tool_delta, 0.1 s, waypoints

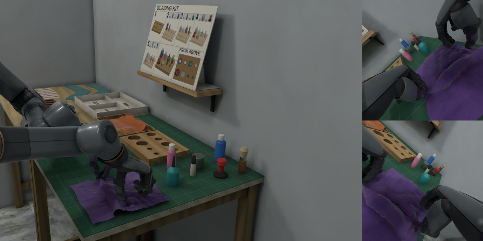R -109 485 803, -1 100 -1, 78 1 63, 40, tips 17 21 123, 26 77 124, 6 78 124, -13 40 66. L -229 497 930, -2 100 0, -90 -2 -44, 0, tips 16 -43 124, 24 -57 124, 6 -55 126, -14 -43 56. Base. Camera 531, 1 32 95, 100 -5 0

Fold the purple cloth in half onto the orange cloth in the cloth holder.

R502489500500500500510t500493501i500503500m500502501r500500501 L500500499t508459476i498518492m500523486r500500500
